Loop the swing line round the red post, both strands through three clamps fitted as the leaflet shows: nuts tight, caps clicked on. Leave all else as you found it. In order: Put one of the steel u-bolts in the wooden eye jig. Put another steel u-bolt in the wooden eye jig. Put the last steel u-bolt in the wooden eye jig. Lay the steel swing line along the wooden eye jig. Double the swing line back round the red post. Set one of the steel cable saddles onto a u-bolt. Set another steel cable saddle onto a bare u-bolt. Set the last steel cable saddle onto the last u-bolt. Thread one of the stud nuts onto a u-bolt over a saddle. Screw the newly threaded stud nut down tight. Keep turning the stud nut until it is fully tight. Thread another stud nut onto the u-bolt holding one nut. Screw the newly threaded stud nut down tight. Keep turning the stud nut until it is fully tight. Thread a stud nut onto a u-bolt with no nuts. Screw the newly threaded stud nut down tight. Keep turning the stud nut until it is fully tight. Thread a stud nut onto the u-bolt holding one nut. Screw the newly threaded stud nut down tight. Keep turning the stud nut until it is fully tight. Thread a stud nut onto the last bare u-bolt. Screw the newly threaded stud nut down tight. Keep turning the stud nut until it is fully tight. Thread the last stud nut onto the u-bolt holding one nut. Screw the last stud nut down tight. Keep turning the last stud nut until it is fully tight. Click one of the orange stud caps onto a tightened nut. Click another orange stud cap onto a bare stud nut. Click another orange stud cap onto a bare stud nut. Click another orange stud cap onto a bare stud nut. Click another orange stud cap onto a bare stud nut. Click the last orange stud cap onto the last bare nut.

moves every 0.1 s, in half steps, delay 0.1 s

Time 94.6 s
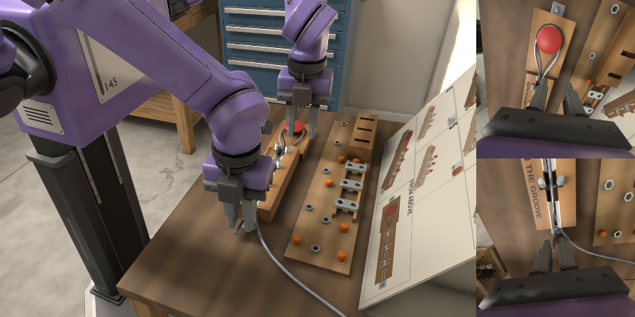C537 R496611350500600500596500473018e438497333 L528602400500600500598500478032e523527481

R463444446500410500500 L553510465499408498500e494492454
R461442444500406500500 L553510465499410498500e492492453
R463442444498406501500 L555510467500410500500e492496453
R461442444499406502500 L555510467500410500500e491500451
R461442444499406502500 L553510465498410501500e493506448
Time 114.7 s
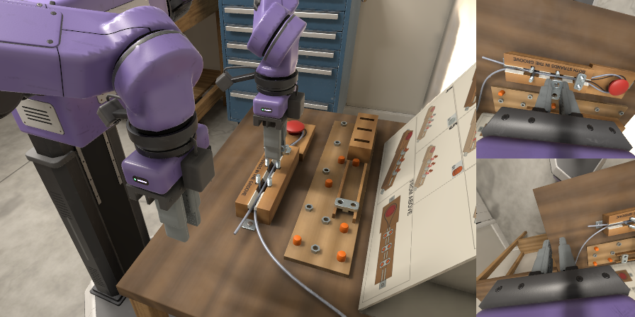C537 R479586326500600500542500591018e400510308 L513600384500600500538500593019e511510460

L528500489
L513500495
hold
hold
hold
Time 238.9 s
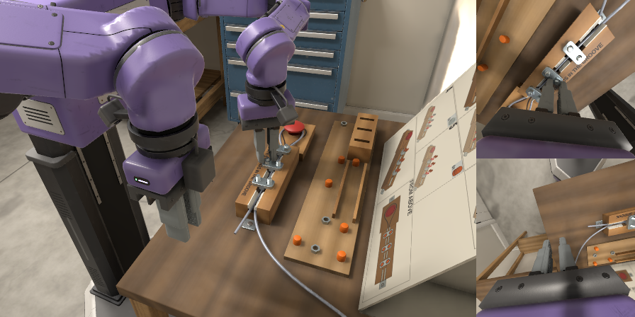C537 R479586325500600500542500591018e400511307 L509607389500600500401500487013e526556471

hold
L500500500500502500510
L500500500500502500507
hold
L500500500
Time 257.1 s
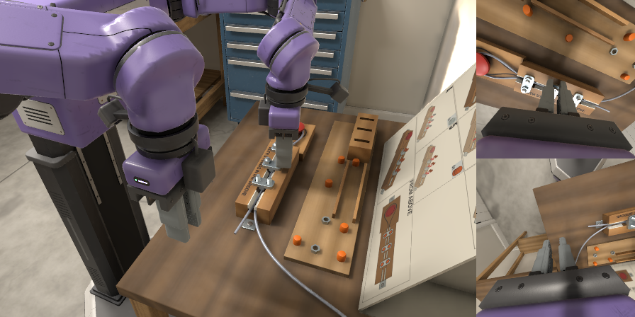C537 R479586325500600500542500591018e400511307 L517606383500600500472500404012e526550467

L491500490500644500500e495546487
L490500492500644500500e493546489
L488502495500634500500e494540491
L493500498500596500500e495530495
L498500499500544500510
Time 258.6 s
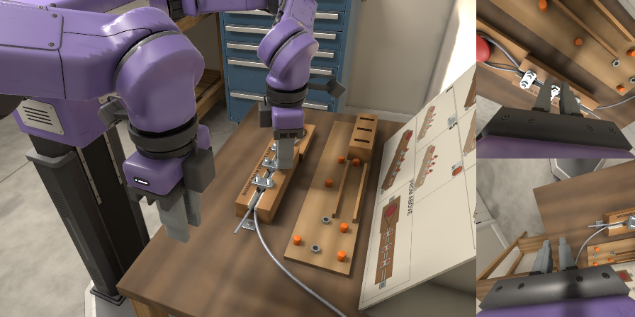C537 R479586325500600500542500591018e400511307 L517606384500600500512500401020e526549468

L496498509500404500500e498466507
L499500504500456500480e499484502
L501500498500528500500
L502500493500588500500e502534491
L503500489500626500500
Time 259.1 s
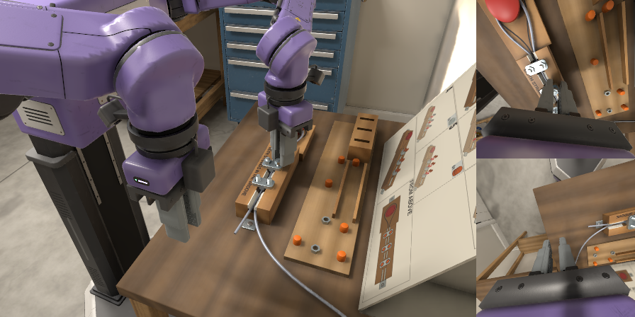C537 R479586325500600500542500591018e400511307 L516606385500600500550500413014e525543469

L501500489500640500500e501550489
L499500488500642500500e498546486
L495500489500642500500e497550488
L493500489500642500500e495550489
L491500490500644500500e495544487
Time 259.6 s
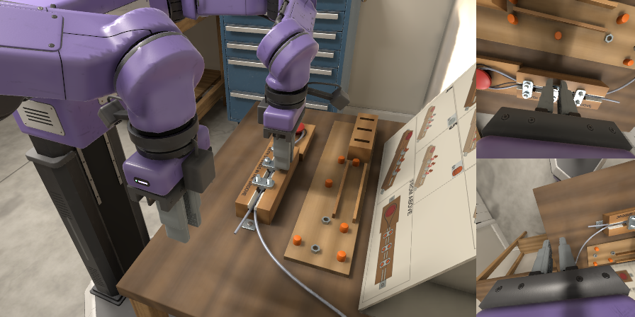C537 R479586325500600500542500591018e400511307 L516606383500600500444500417014e525555466

L490502492500644500500e493546489
L490500494500636500500e493540489
L493500498500596500500e495532495
L496500499
L498500501
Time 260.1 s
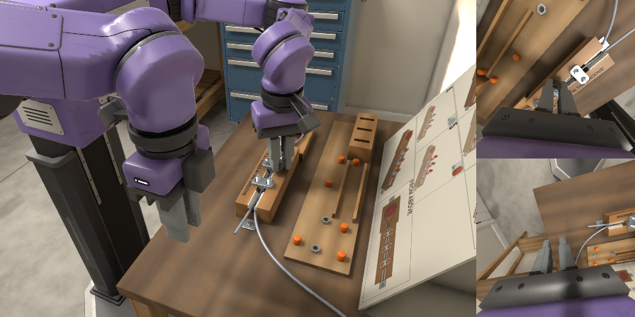C537 R479586325500600500542500591018e400511307 L515606381500600500401500484014e524562464

L498500501500504500500
hold
hold
hold
L505500503500454500510
L509500504500406500506e506468507
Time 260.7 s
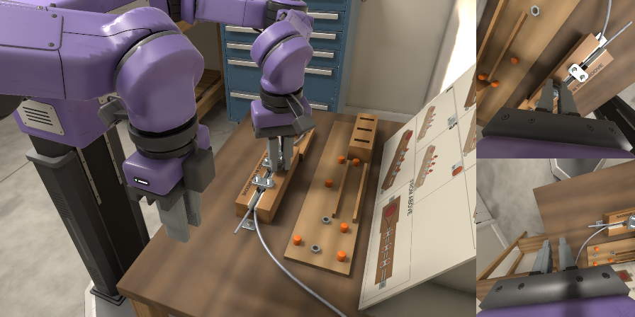C537 R479586325500600500542500591018e400511307 L514606381500600500401500487014e524562464

L512498505500370500500e507458513
L510498508498360501500e507456511
L509498510500358500500e506456515
L507500511500356500500e505456513
L503498512500356500500e503456510
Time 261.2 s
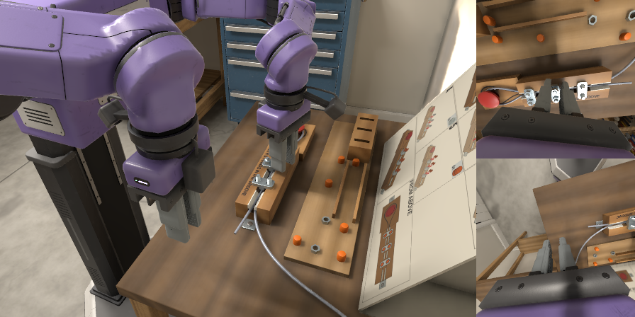C537 R479586325500600500542500591018e400511307 L516606383500600500451500413020e525553466

L501500512500356500500e502452514
L499498513500358500500e500454508
L497500513500366500500e498452509
L496498509500404500500e498466507
L499500504500456500480e499484504
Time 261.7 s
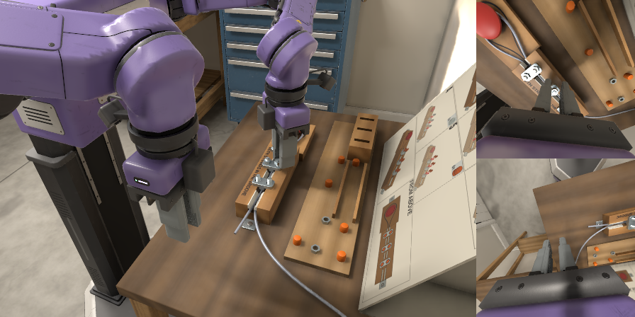C537 R479586325500600500542500591018e400511307 L517606385500600500541500409020e526545468

L501500498500528500500
L504500491500588500500e502534491
L503502489500626500500e502546491
L501500487500640500500e501552489
L499500488500642500500e499546488
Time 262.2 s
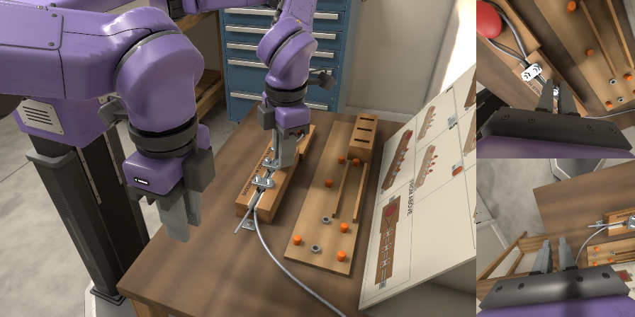C537 R479586325500600500542500591018e400511307 L517606385500600500524500403014e526547468

Re498500501 L495500489500642500500e497546488
L493500489500642500500e496548491
L492500492500644500500e495544487
L490502492500644500500e493546489
L488500495500636500500e493542489
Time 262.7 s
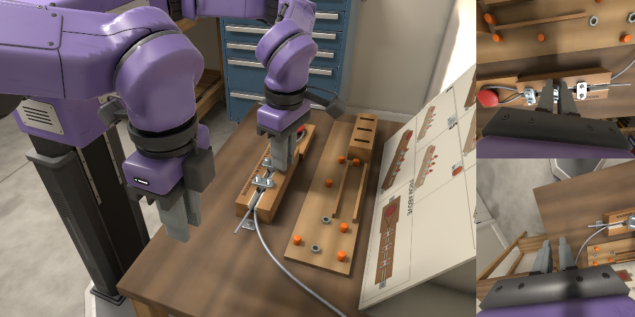C537 R479586325500600500542500591018e400511307 L516606382500600500428500431014e525557465

L491500496500596500500e494532493
L496500499500544500510
L502500501500470500506
L507500504500412500500e505470505
L512500505500374500500
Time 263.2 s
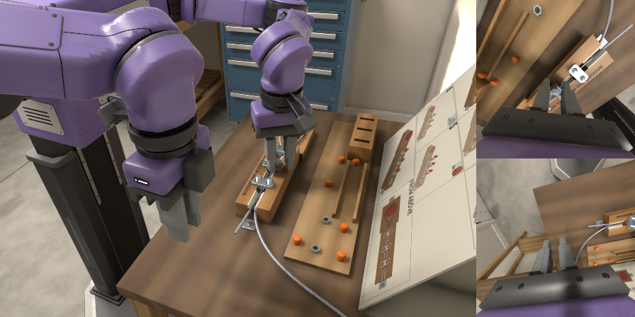C537 R479586325500600500542500591018e400511307 L515607381500600500403500474020e524560464

L510500508500360500500e506460515
L509498510500358500500e505460513
L505498511498358501500e505458513
L504500514500358500500e504456514
L501498512500356500500e502450514
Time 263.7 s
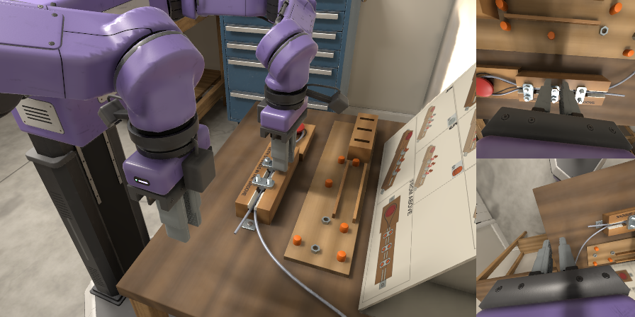C537 R479586325499600500542500591018e400511307 L516607383500600500461500408020e525553466

L499500513500356500500e500454508
L499500511500364500500e499452511
L498500509500404500500e499470502
L499500504500456500480e499484504
L501500498500530500500
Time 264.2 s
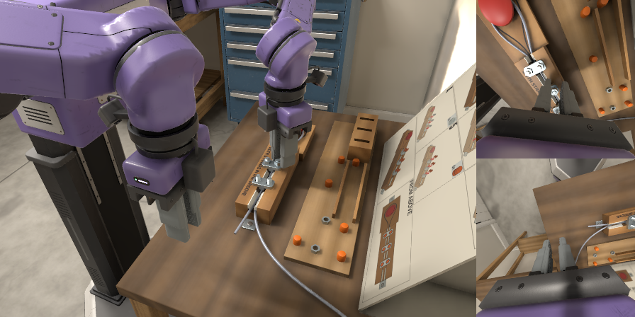C537 R479586325500600500542500591018e400511307 L516607386500600500558500418018e525543469

L502498493500588500500e501528498
L503500489500626500500
L501500487500640500500e501550489
L499500488500642500500e498550486
L495500489500642500500e497552490
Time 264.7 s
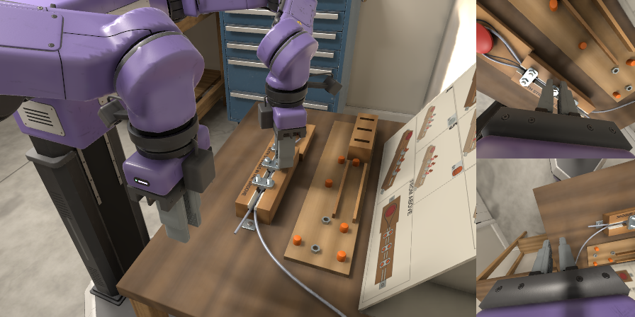C537 R479586325500600500542500591018e400512307 L517606384500600500503500400014e526548468

L493500489500642500500e496550491
L492500492500644500500e495544487
L490500494500644500500e494546491
L488500495500636500500e493540489
L491500498500596500500e494530493
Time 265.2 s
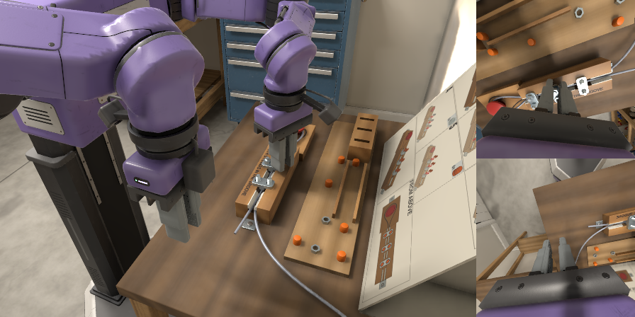C537 R479586325500600500542500591018e400511307 L515606382500600500410500456014e524560465

L496500499500544500510e497514497
L502500501500470500506
L507500504500412500500e505472505
L510500506500374500500
L510500508500360500500e506456509
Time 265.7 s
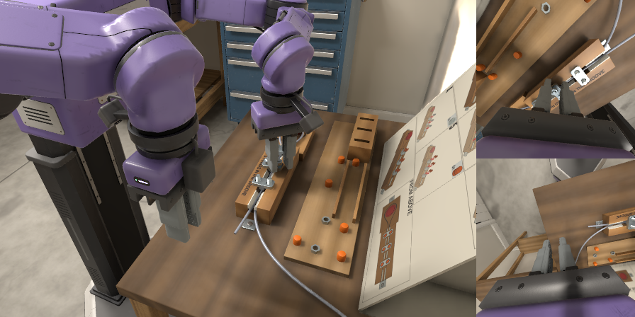C537 R479586325500600500542500591018e400511307 L515607382500600500410500457020e525558465

L509498510500358500500e505458513
L507498511500358500500e505458511
L503498512500358500500e503458512
L501500512500356500500e502452514
L499500513500356500500e500454508
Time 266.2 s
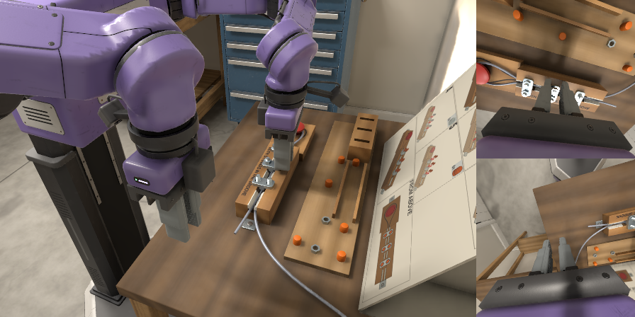C537 R479586325500600500542500591018e400511307 L517607383500600500480500402020e526551467

L497500513500364500500e499452511
L498498509500404500500e498464507
L499500504500448500500e499482502
hold
hold
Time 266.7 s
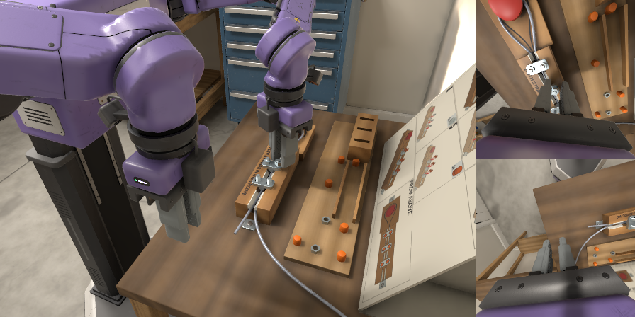C537 R479586325500600500542500591018e400511307 L516607386500600500561500420020e525543469

hold
hold
L501500498500548500480
L502500493500594500500e502534493
L501500489500630500500
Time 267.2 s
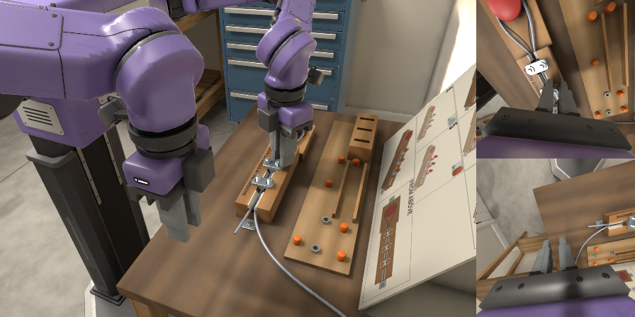C537 R479586325500600500542500591018e400511307 L517607385500600500543500410014e526545468

L501500487500640500500e500550492
L499500488500642500500e498550492
L497500488500644500500e497550488
L493500489500644500500e496548491
L492502492500642500500e495544487
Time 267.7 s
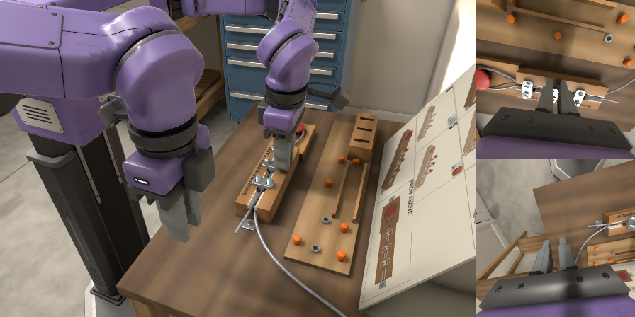C537 R479586325500600500542500591018e400511307 L516607383500600500453500412014e525553466

L490500492500642500500e493546489
L490500494500634500500e493540487
L491500498500596500500e494530493
L496500501500544500510
L502500501500472500506
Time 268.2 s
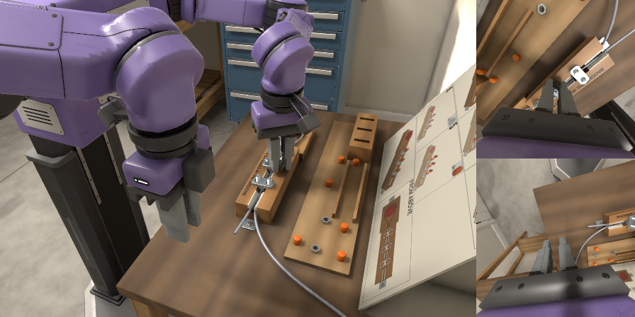C537 R479586325500600500542500591018e400511307 L515606381500600500401500485024e524562464

L507500504500412500500e505472505
L510500506500374500500
L510500508500360500500e506456509
L509500510500358500500e506458515
L507500511500358500500e505458511
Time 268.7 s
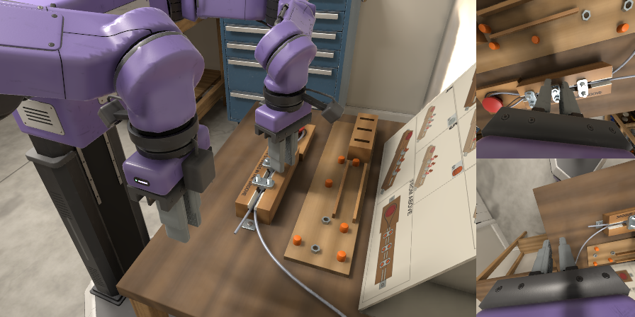C537 R479586325500600500542500591018e400511307 L516607382500600500434500425020e525556465

L503500512500358500500e503458512
L501498512500358500500e502452514
L499498513500356500500e501452510
L497498513500364500500e499452511
L498498509500404500500e499470504
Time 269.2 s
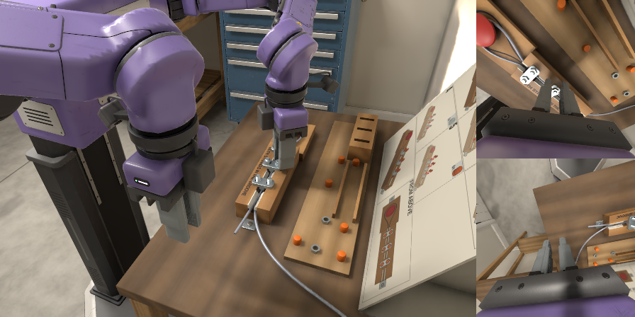C537 R479586325500600500542500591018e400512307 L517607385500600500532500405020e526547468

L499500504500456500480e499484504
L501500498500530500500
L502500491500588500500e501528498
L503500489500626500500e501548489
L501500487500638500500e501552489
